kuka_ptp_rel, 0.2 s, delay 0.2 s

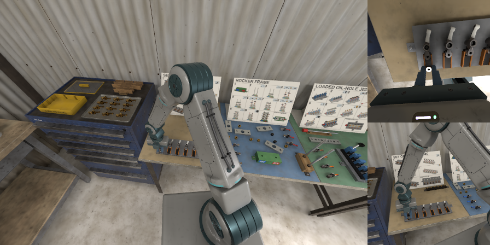R joints -20 42 17 115 -26 27 68, 440 253 36, 0 0 -100, -21 -98 0, 15. Torso joints 550. Base. Head -4 48. Camera 2 145 756, 67 -5 -74, -7 -100 0

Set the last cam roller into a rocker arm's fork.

PTP_REL {A1 0.15, A2 0.15, A3 0.07, A4 -0.33, A5 0.10, A6 0.25, A7 -0.24}
GRIP(29.6)
